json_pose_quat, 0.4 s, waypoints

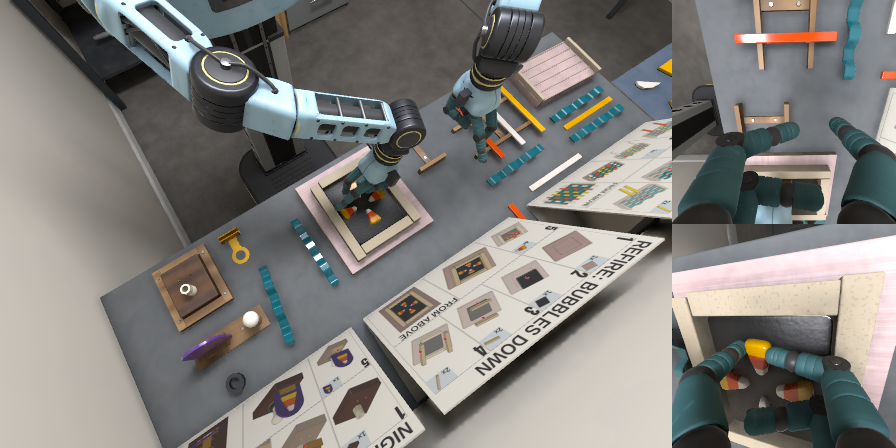R 477 20 23, -1 -28 -96, 5 96 -28, 19, tips 19 -44 133, 19 -9 116, -19 -21 85, -19 -92 115. L 501 235 141, 0 0 -100, 100 -3 0, 31, tips 18 53 131, 19 6 119, -19 21 85, -19 92 115. Base. Camera 712 -209 739, -27 16 -95, 55 84 -1
{"right": {"position": [0.477, 0.020, 0.023], "rotation": [0.004, -0.024, -0.990, 0.141], "gripper": 0.019, "thumb": [0.019, -0.044, 0.133], "index": [0.019, -0.009, 0.116], "middle": [-0.019, -0.021, 0.085], "ring": [-0.019, -0.092, 0.115]}, "left": {"position": [0.501, 0.235, 0.141], "rotation": [0.001, -0.717, -0.697, 0.000], "gripper": 0.031, "thumb": [0.018, 0.053, 0.131], "index": [0.019, 0.006, 0.119], "middle": [-0.019, 0.021, 0.085], "ring": [-0.019, 0.092, 0.115]}, "base": [0.000, 0.000, 0.000]}

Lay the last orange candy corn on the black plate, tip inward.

{"right": {"position": [0.477, 0.020, 0.022], "rotation": [0.003, -0.024, -0.990, 0.139], "gripper": 0.004, "index": [0.019, -0.011, 0.116], "ring": [-0.019, -0.091, 0.116]}, "left": {"position": [0.502, 0.234, 0.141], "rotation": [-0.004, -0.717, -0.697, -0.004], "gripper": 0.030, "index": [0.019, 0.007, 0.119]}}
